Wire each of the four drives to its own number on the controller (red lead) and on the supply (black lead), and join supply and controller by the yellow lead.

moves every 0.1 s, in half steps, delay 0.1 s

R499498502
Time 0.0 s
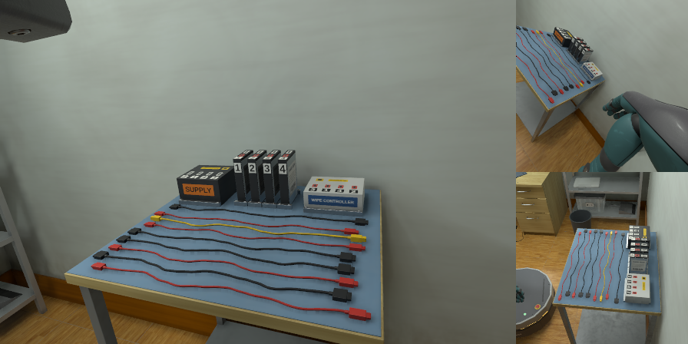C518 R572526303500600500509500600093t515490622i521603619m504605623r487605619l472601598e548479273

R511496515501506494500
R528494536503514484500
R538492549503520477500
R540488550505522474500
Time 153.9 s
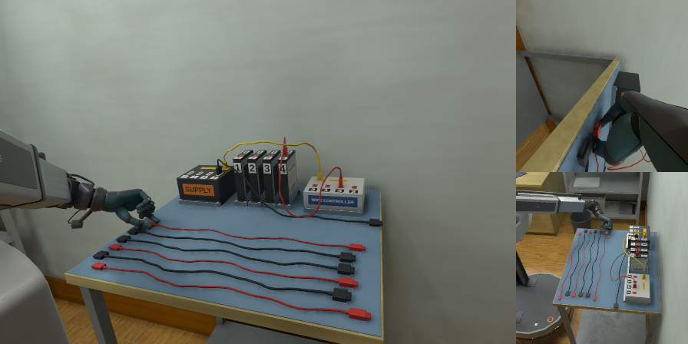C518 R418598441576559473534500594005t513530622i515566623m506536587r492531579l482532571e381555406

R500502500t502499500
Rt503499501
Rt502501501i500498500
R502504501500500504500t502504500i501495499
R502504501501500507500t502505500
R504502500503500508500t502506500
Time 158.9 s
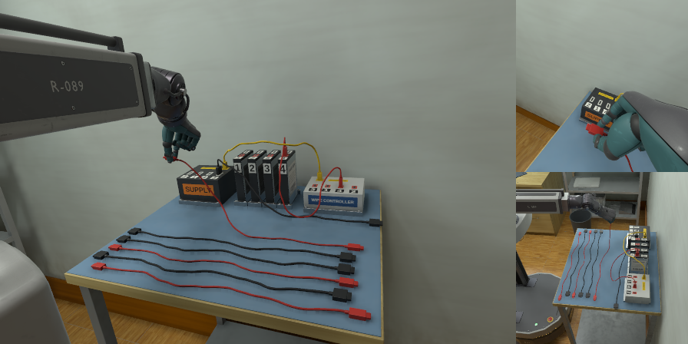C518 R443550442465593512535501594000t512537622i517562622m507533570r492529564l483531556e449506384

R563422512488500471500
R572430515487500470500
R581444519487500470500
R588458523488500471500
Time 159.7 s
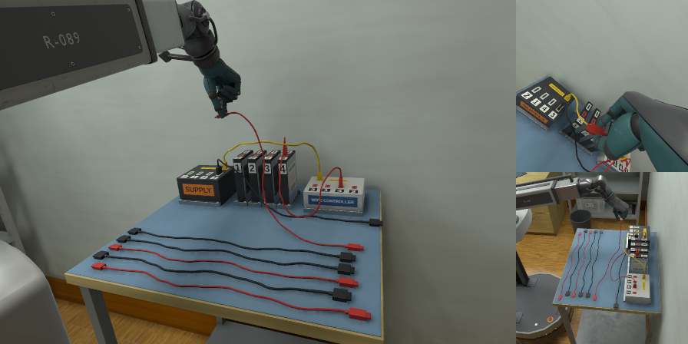C518 R480527450507600495537502593000t512537622i517562622m507533570r492529564l483531556e461481400

R596498530490498472500t505517493
R589508531489498469500
R565526530488500467500
R543542527486500466500
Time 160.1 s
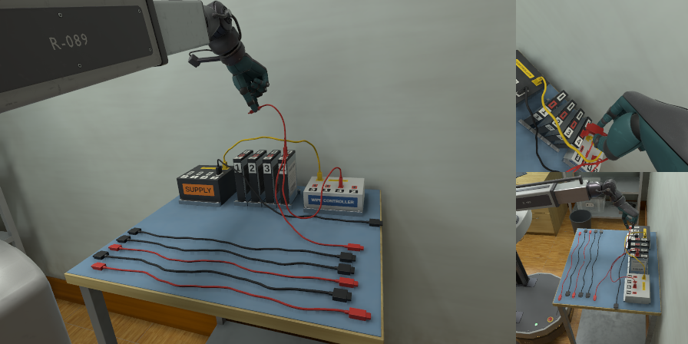C518 R502528456530594486538502593000t513537622i517562622m507533570r492529564l483531556e471482413

R522554525487500464500
R508562523487498464500
R499566522484498465500
R499566522486498466500
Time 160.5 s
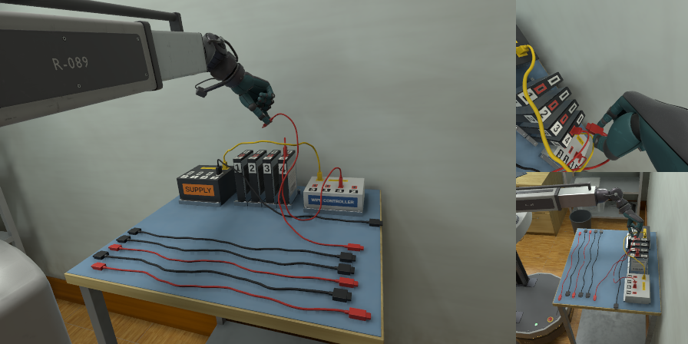C518 R506540461553581477538502593000t514537622i517562622m507533570r492529564l483531556e464497421

R503564519487500468500
R502558516487500470500t503515494i501485496
R501544513491500476500t503514495i501487497
R501528509496500485500t502508497i500493498m500500499
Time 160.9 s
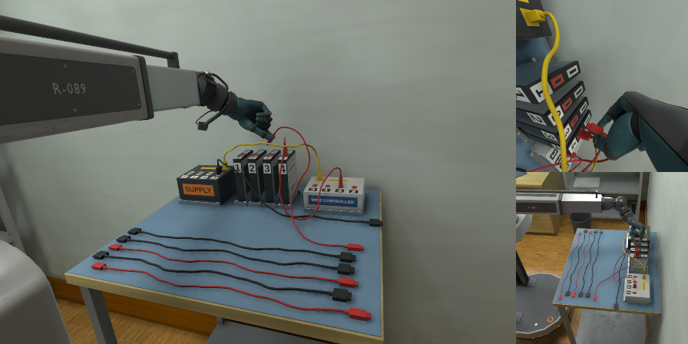C518 R506551464570565470538501592000t514537622i516563622m507533570r492529564l483531556e458513428

R503514503497500492500t502507498i501493499m501500500
Rm500500501l501500501
Rr499500500
hold
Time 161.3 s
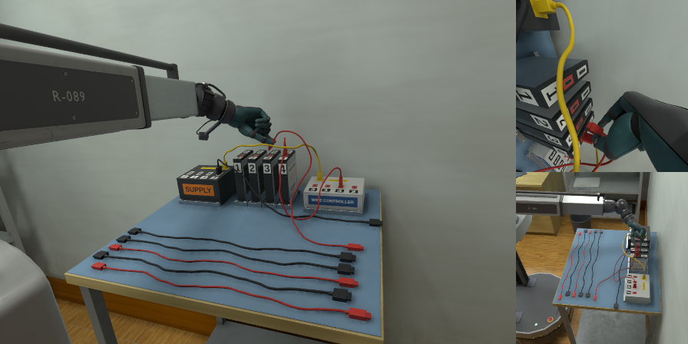C518 R506553465572562469538501592000t514536622i516563622m507533570r492529564l483531557e457516429

hold
R496508500488496497500
R491516501481494494500
R495516502486496496500
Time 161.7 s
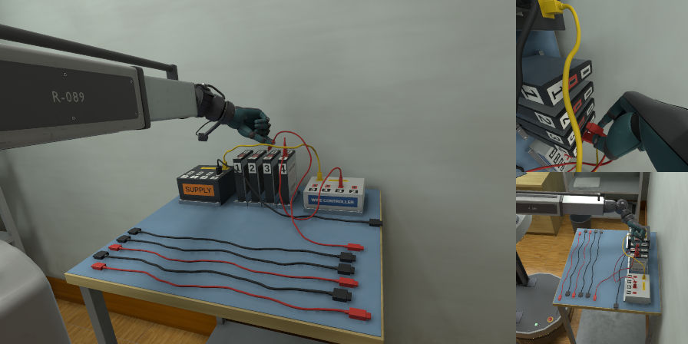C518 R506554464574559467537506593000t514536622i516563622m507533571r492529564l483531557e456516429

R504512502494500499500
R511508500
R513506499t500508497l501500501
R512508498
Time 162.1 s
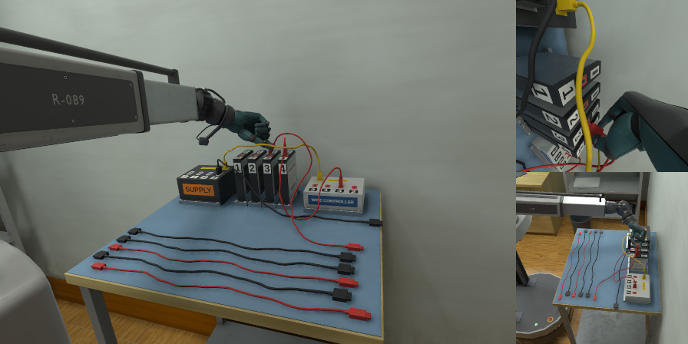C518 R507556464574557465536510593000t514536622i516563622m507533571r492529564l483531557e457519431

R510510498
hold
hold
hold
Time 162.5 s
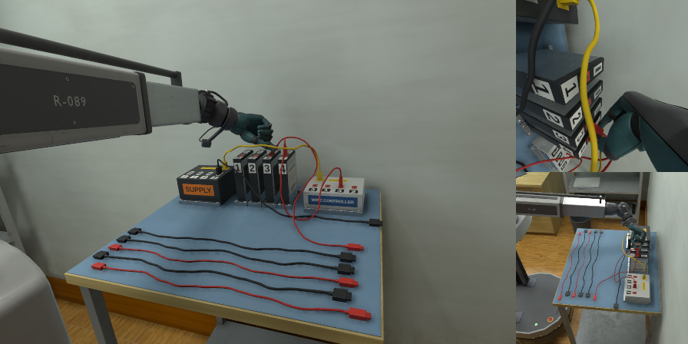C518 R508558464574557465536510593000t513536622i516563622m507533571r492529564l483531557e457520431

hold
hold
R496500500503500499500
R490498502508500497500
R489498504508500497500t502509497i501492498
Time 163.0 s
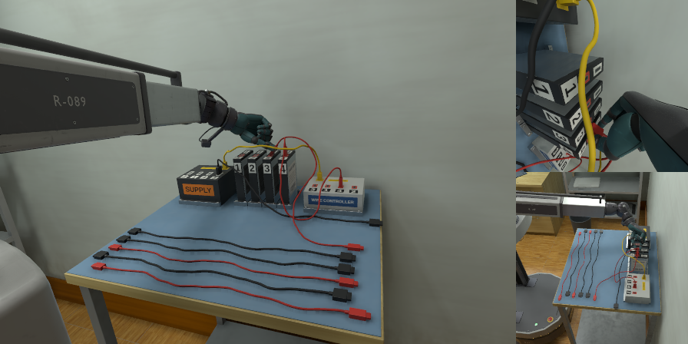C518 R507557464575557466536508593000t512536622i516563622m507533571r492529564l483531557e456520430

R490498502508500497500t503510497i502490498r500500499
R490500502508500497500t503512496i502488497m500500499
R491500501508500501500t503510497i502490498l501500500
R496500500510500513500t503511496i501488497
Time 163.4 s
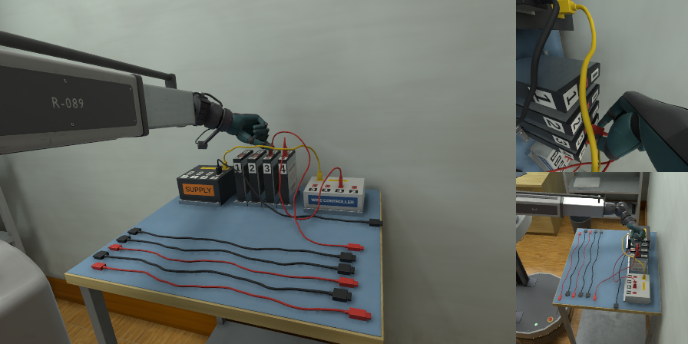C518 R505557465576557470536501593000t512537622i516563622m507533571r492529564l483531557e454521429

R503498499511498526500t503510497i501490498
R507496499510498533500t503507498i501493499
R507498499511498535500
R507498499511500535500m500500501l501500501
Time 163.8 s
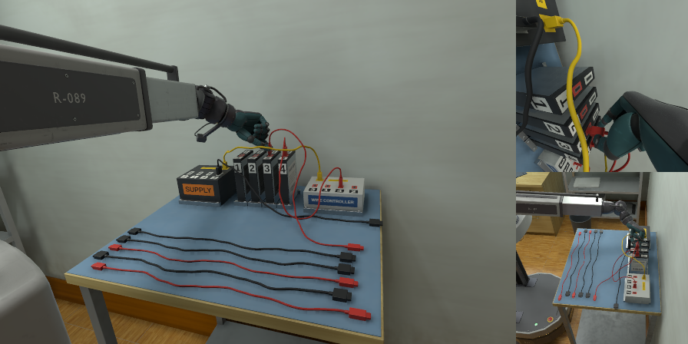C518 R504557465564573475535501594000t513536622i516563622m507533570r492529564l483530557e461514426

R507496499511500535500
R507496499511498535500
R507498499511498535500
R507498499511500535500
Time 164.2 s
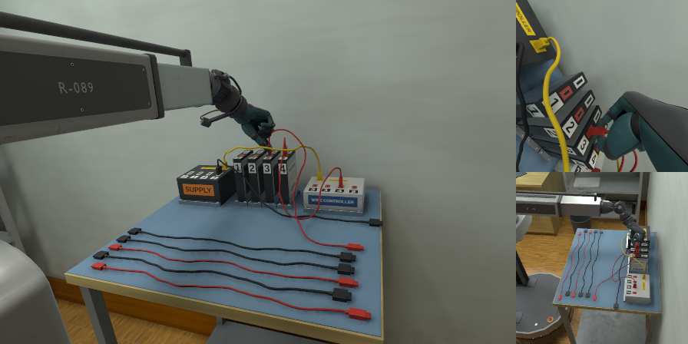C518 R504557465545587481535502594000t513536622i516563622m507533571r492529564l483530557e468509423

R507498499511500531500
R504500500503500512500t502511496i500492498
R502502501498500495500
R499502502497500492500
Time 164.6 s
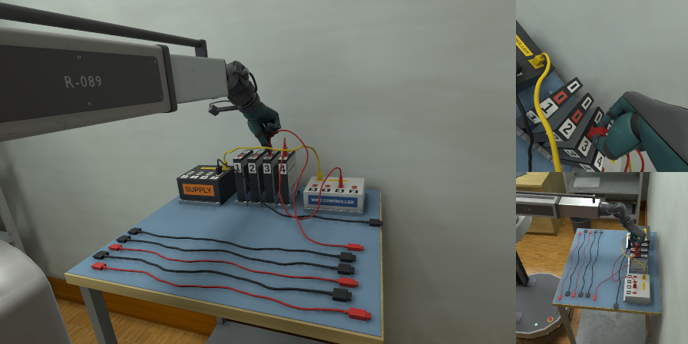C518 R505557465527595487534503594000t513536622i516563622m507533571r492529564l483530557e476506420

hold
hold
hold
hold
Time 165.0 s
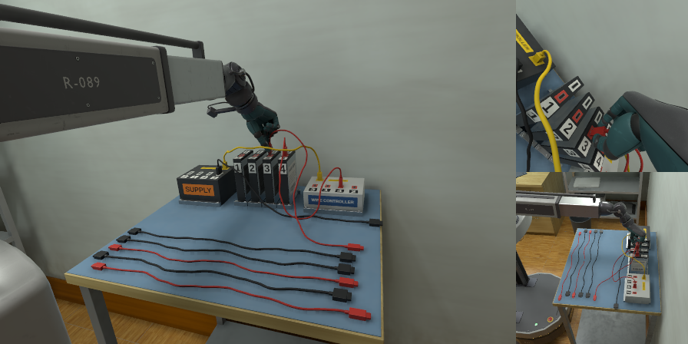C518 R505557465531594486534503594000t514537622i516563622m507533571r492529564l483530557e475506421

hold
R500502500
hold
hold
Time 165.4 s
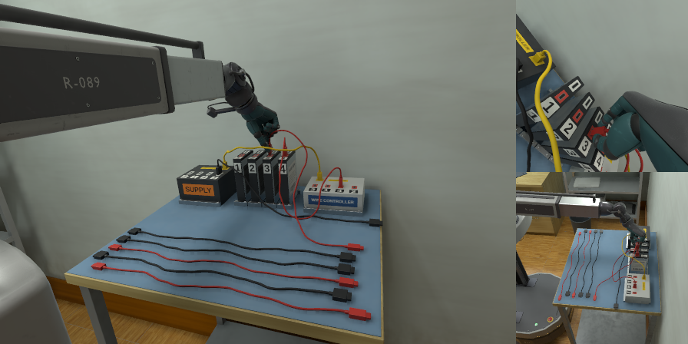C518 R505557465531594486534503594000t514537622i516563622m507533571r492529564l483530557e475507421

hold
hold
hold
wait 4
R501504498508506497500t503514495i502487497m500500501l501501502
